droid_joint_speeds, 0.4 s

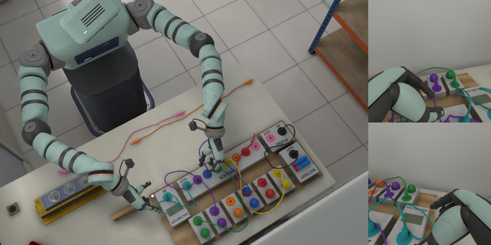R joints 112 47 -69 55 106 -57 73, 800 -85 952, 9 64 -77, 99 -17 -2, 58, tips 13 -10 103, 13 85 105, 6 36 62. L joints 117 48 -73 51 113 -59 68, 806 108 988, 11 -62 -78, -98 -18 0, 11, tips 13 -23 104, 13 -56 105, 5 -37 63. Torso joints 84. Base. Camera 1077 -110 2180, -34 18 -92, 50 87 -1

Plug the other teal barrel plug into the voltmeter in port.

[0.15, -0.07, -0.22, -0.04, -0.12, -0.06, -0.04, 0.61, 0.000, 0.052, -0.032, 0.000, -0.052, -0.031, 0.000, 0.000, 0.000, 0.00, 0.00, 0.00, 0.00, 0.00, 0.00, 0.00, 0.87, 0.000, 0.000, 0.000, 0.000, 0.000, 0.000, 0.000, 0.000, 0.000, -0.001, 0.000, 0.000, 0.000]
